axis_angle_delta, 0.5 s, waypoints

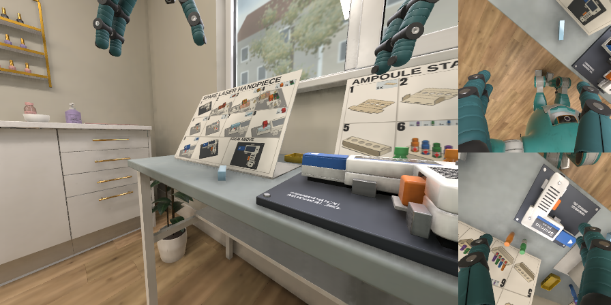R 383 -216 184, 0 0 -100, 0 100 0, 126, tips 0 -75 146, 12 74 147, -12 74 147. L 407 164 241, 0 0 -100, 0 -100 0, 126, tips 0 75 145, 12 -74 147, -12 -74 147. Base. Camera 175 12 96, 98 14 -12, 14 -99 0

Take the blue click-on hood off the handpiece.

right position: 0.0 0.1 0.0
left position: 0.0 0.1 0.0
base: 1.3 -3.3 3.5
